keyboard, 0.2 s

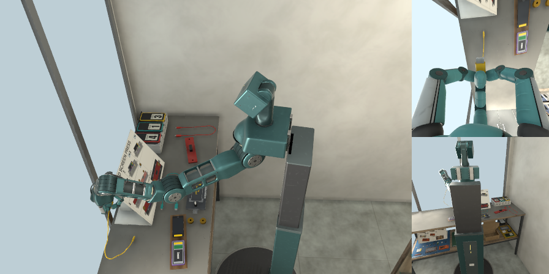R -459 1304 950, 1 100 5, 78 3 -63, 14, tips 0 -13 136, 15 8 136, 14 -8 124. Base. Camera 1646, -3 69 72, 100 5 0

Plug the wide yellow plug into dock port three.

> r16 x14
